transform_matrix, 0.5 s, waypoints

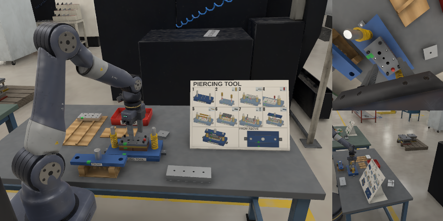R 422 -194 96, -1 0 -100, 95 -33 0, 57. Base. Camera -494 -471 650, 89 14 -43, 13 -99 -4
matrix: 0.326 0.945 -0.005 0.422 0.945 -0.326 0.000 -0.194 -0.002 -0.005 -1.000 0.096; gripper: 0.057
base: 0.000 0.000 0.000

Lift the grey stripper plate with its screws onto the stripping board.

matrix: 0.800 0.600 -0.006 0.430 0.600 -0.800 0.004 -0.211 -0.003 -0.007 -1.000 0.101; gripper: 0.020
